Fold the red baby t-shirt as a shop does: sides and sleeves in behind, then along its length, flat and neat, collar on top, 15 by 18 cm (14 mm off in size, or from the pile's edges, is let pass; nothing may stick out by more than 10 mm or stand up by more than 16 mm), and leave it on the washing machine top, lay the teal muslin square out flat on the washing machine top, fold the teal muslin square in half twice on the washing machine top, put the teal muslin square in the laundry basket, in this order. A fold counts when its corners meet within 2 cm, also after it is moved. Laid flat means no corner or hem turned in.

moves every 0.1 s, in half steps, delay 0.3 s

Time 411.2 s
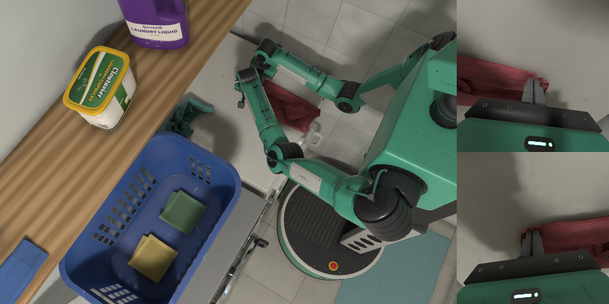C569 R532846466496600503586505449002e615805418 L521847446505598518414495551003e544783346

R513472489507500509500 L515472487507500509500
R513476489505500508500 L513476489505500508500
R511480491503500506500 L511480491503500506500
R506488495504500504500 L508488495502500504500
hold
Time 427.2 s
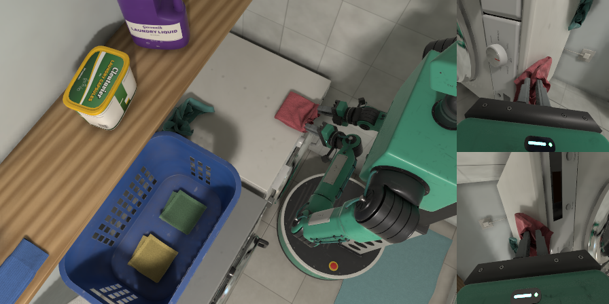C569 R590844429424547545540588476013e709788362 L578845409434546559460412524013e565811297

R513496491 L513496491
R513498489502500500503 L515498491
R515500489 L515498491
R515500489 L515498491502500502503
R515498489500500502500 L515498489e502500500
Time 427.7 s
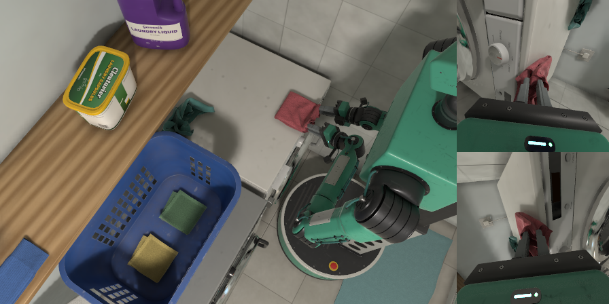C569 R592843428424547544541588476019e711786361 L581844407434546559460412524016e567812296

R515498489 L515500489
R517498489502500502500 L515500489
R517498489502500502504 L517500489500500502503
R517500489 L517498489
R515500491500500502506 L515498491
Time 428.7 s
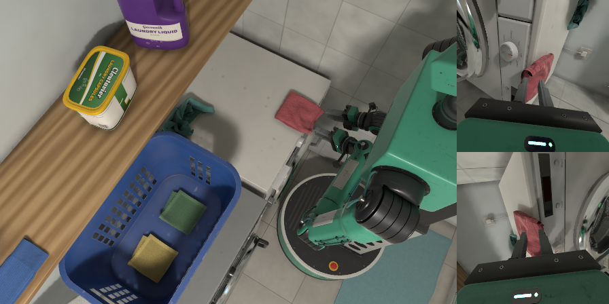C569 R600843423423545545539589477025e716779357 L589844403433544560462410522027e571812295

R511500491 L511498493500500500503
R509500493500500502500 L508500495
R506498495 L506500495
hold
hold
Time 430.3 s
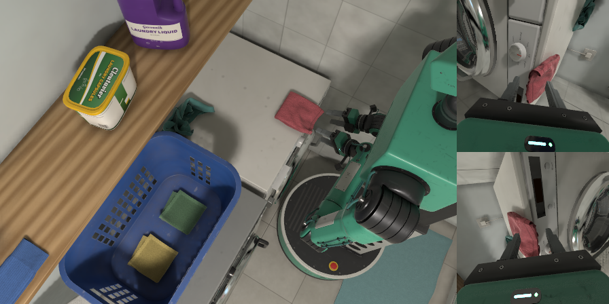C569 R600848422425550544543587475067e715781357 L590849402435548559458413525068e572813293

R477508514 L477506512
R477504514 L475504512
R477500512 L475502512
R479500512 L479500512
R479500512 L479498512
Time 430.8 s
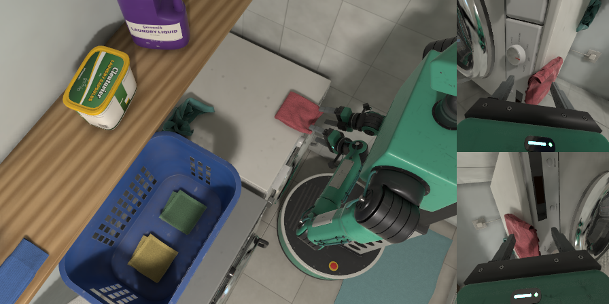C569 R594850426426550544543586475078e710786360 L584851405436549559457413525079e569812295

R481498512e480516500 L481498512
R481498510e482514499 L481498510
R483498509e486512503 L485496507
R488496505e491508507 L488496505
R494498501e496504504 L494498503
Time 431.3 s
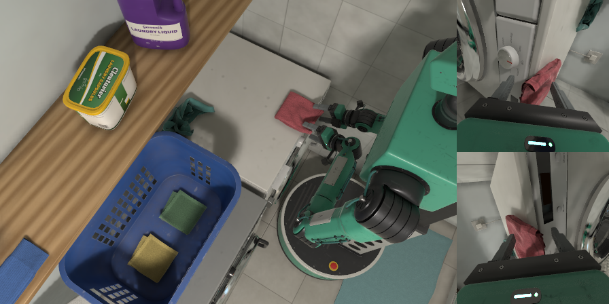C569 R589851429426550544543586475078e706791362 L579851408436549559457413525079e566811297

R498498500e498502500
hold
hold
R500496498502502504492 L500498498502500504492
R500494498503502508483 L500496498501500506482
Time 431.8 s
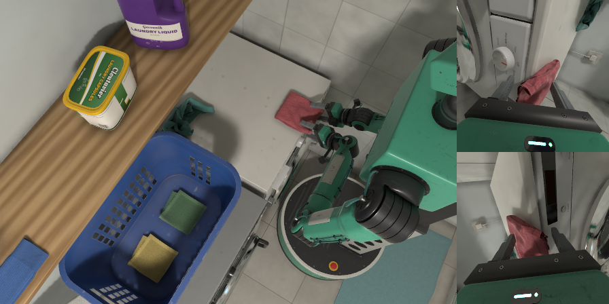C569 R587850430426550544543586475078e704792362 L577851409436549559457413525079e565811298

R502492496 L502494496501500506500
R506492497502500502483 L506492497502500502490
R508490495 L508492495500500500490
R511492493500500500475 L509492493500500500490
R509494493 L509494493500500500468
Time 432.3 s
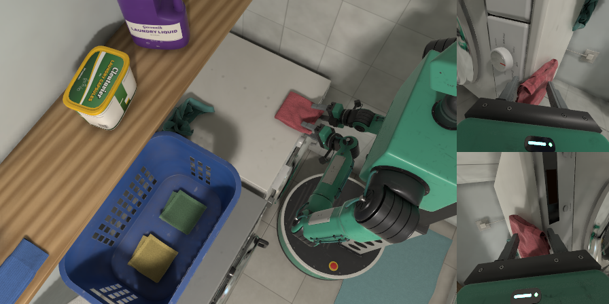C569 R587849430424547546540588476044e705791361 L577850409434546560460412524051e566811298

R506496495500500500490 L508498495500500500460
R504500496500500500491 L506500497
R504502498500500500493 L504502496
R502502498500500500495
hold
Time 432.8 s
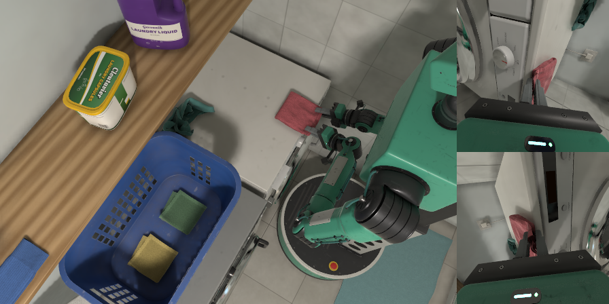C569 R589848429424547546540588475006e706789360 L579849408434546559460412524005e566811297

hold
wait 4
R500492500500498498500 L498492500500500498500
R498484500498498496500 L496484502498500498500
R494478501 L496478504498500496500e490496505
R492474503498500496500 L496474504499500494500e488496505
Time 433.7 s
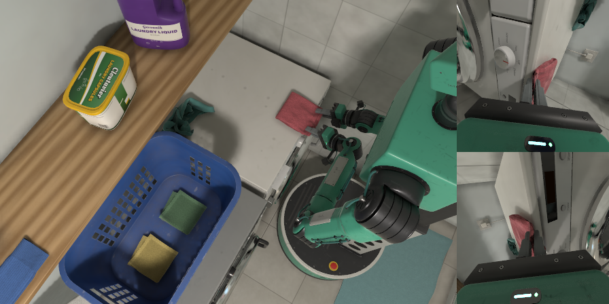C569 R589848429424547545540588476006e707789361 L579849408434546559460412524005e566811297

R492472505497500492500 L492470503497500494500
R492470505495500492500 L490470503495498492500
R490472505495500492500 L490472505495498492500
R490474505495500492500 L492474505495500492500
R490476503497500492500 L492476503497500492500
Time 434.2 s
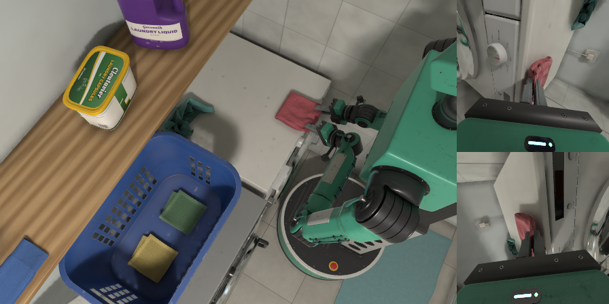C569 R587841430427553543546585473006e706790362 L577843409437552558455415527005e564811297

R492480501497500494500 L494480503497500494500
hold
R500494500 L500496500
L500498498
hold
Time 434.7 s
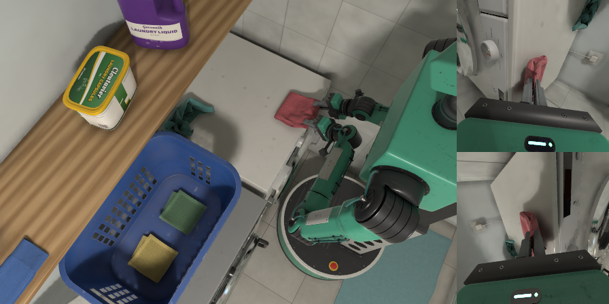C569 R585836431431559541551581470006e704792364 L575838410440558556450419530005e562810299

hold
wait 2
R498492500498500496500 L498492500498500496500
R494484503497500492500 L494482500497500492500
R492476505495500490500 L492476499495500490500
R492472503493500489500 L490472501493500487500
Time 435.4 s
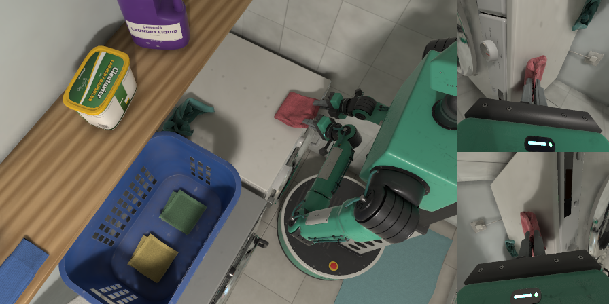C569 R585836431431560541551580470006e704793364 L575837410441558555449419530005e562810299

R490468505491500487500 L490468503493500485500
R490466505491500485500 L490464503491500485500
R489462507491500483500 L490464503491500485500
R487462507491500483500 L488462505489500483500
R487460507489500483500 L490460505489500483500e488492527
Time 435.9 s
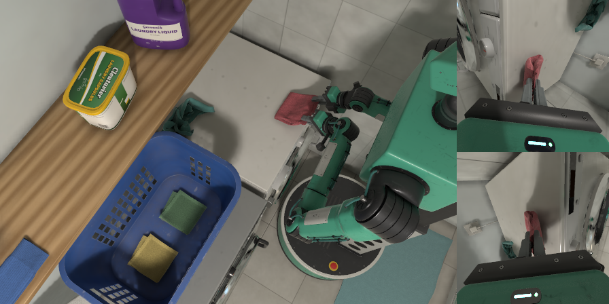C569 R582829432438569537560572465006e698798368 L572830411448568552440428535005e560809300

R490460505489502483500 L492458505490500481500
R490462505490502481500 L490462505490498481500
R487466507490500481500 L488468505489498483500
R485472509489500483500 L485474507491500485500
R483480511491500483500 L483480511491500485500
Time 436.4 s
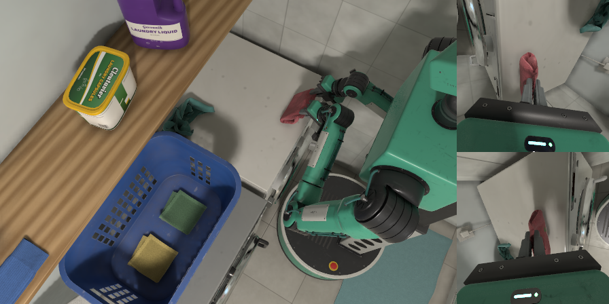C569 R579819434450581530570558459006e683807375 L569820413460580544430442542005e558807307

R483486509491500485500 L483486511491500485500
R483490509493500489500e440514523 L483488509493500487500
R492494505497500494500
R498496500
L502498496
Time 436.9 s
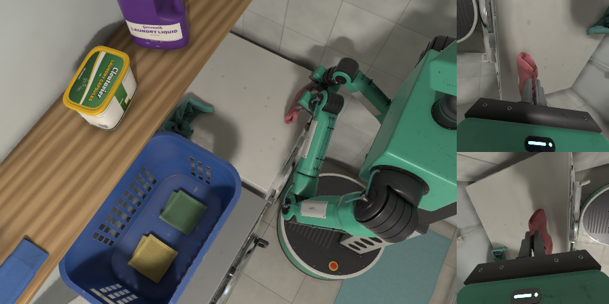C569 R574814437462590522577544455006e665813384 L564815416472589537423456546005e557806313

hold
hold
hold
hold
hold
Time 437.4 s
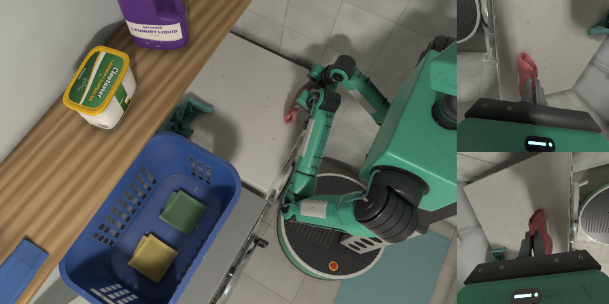C569 R574814437462590522578544455006e664813384 L564815416472588537423456546005e556805314

hold
hold
hold
hold
hold
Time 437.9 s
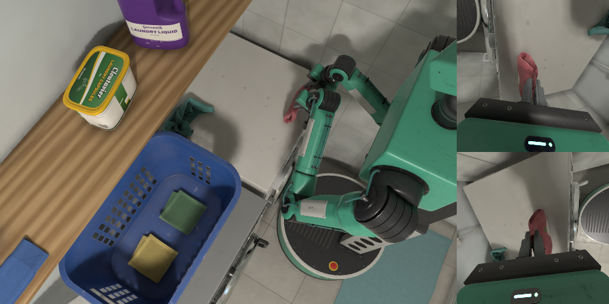C569 R574814437462590522578544455006e664813384 L564815416472588537423456546005e556805314

hold
hold
hold
hold
hold
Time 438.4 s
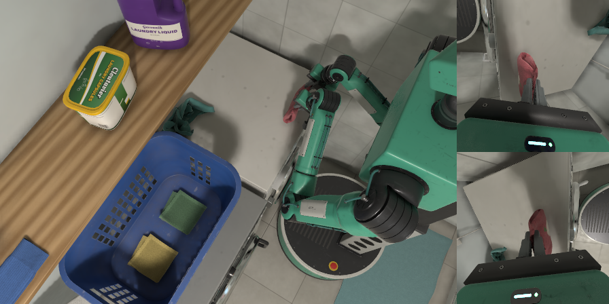C569 R574814437462590522578544455006e664813384 L564815416472588537423456546005e556805314

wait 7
Re505500514
Re522502550
Re537502583
Re540498600
R502498500e536492601
R502498500e532486601
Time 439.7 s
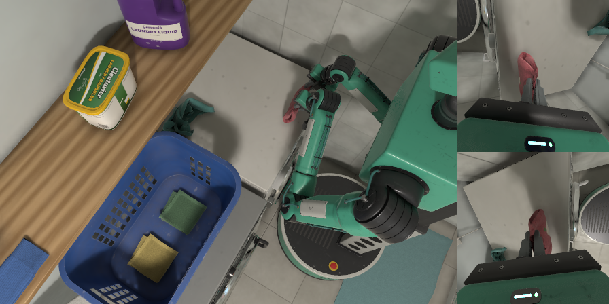C569 R574814437462590523578544455006e668813394 L564815416472588537423456546005e556805314

Re528482601
Re524476600
Re518472600
R500498498500502500500e514468599
R502500500500500500500
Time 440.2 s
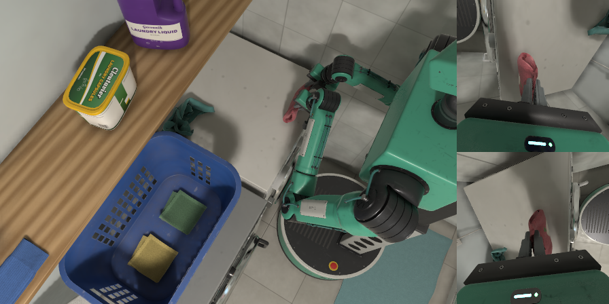C569 R574814437462590522578544455006e677809420 L564815416472588537423456546005e556805314

hold
hold
hold
hold
hold
hold
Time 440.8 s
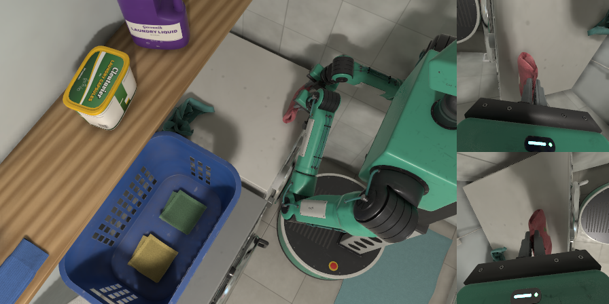C569 R574814437462590522578544455006e677808422 L564815416472588537423456546005e556805314

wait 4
Re495504492
Re487512463
R500498496e481516438
Re478516428
Re476514426
Re475510434
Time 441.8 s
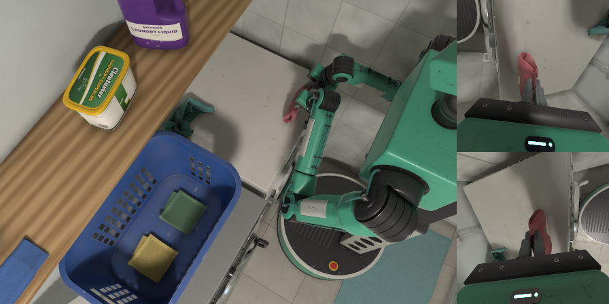C569 R574814437462590522577544455006e676810415 L564815416472588537423456546005e556805314

hold
R502498498
hold
hold
hold
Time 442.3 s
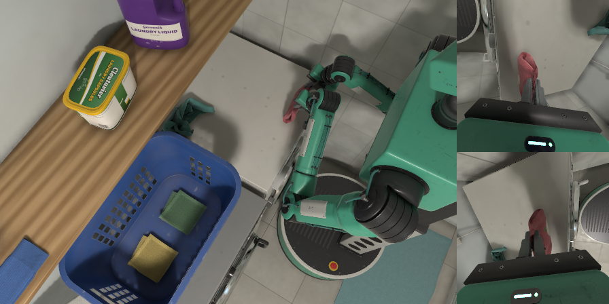C569 R574814437462590522577544455006e672812402 L564815416472588537423456546005e556805314

hold
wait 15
R496504502498500498500 L496504502498500498500
R492510505497500494500 L492510503497500494500
R487512507495502492500 L487514507497500492500
R485510509497502492500 L485514509497500492500
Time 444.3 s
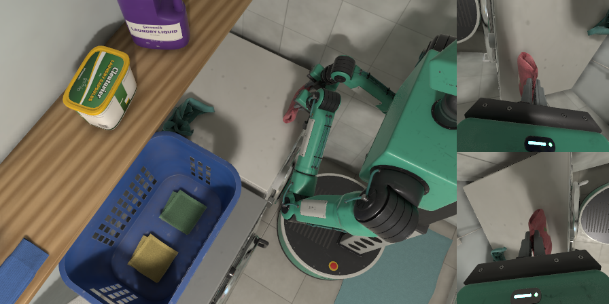C569 R574815437463590521578543454006e672812403 L563816416473589536422457546005e556805314

R483510511497500494500 L481510508497500494500
R479508512496500496500e465504509 L479506510496500496500
R477504514498500496500e461504509 L475504512498500496500
R473502514498500496500 L473504514498500496500
R471502516 L471504516
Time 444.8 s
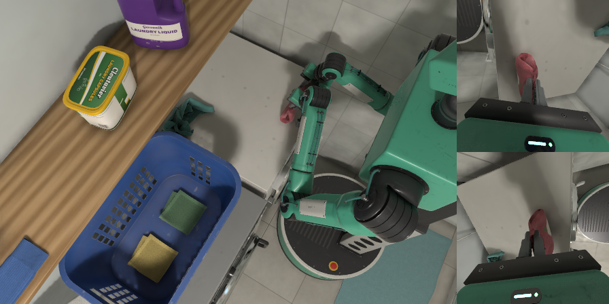C569 R569818441469593518580536452006e664813406 L559819419478592534420463548005e555804316

R471504516498500498500 L471504516498500498500
R473506516498500496500 L471504514498500496500
R475504516498502496500 L473504514496500496500
R475506514498502496500 L473506514496500496500
R477506514496500496500 L475506514498500496500
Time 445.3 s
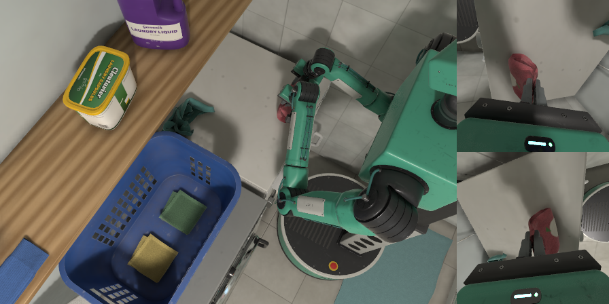C569 R561820445472594517581533452006e654814410 L551821424481593532419467548005e552802319

R477506512496500496500 L477506512498500496500
R481506510498500496500 L479506510498500496500
R483504509498500496500 L483504509498500496500
R487504507 L488504505498500496500
R492500503 L492502501
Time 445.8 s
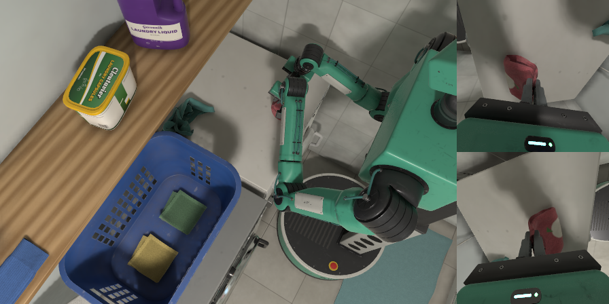C569 R555822449475596515582529451006e647813414 L544823428485594530418471549005e550800322

hold
hold
hold
hold
R500498498500500498500
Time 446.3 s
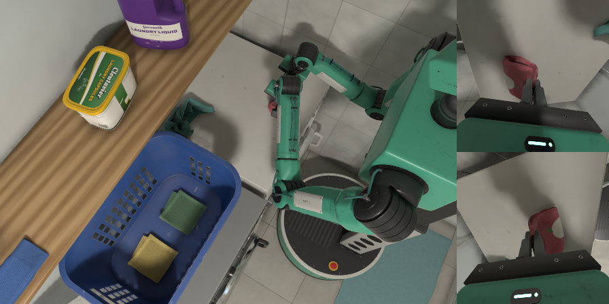C569 R553822450476596514582528451006e644813415 L543824429486595529417473549005e549799323

R498500500 L498500500
R494504503498500498500 L492502503498500498500
R487506507498500496500e478498502 L486506505496500496500
R483508509497500494500 L483510507496498496500
R481512510497500494500 L481512510497498494500
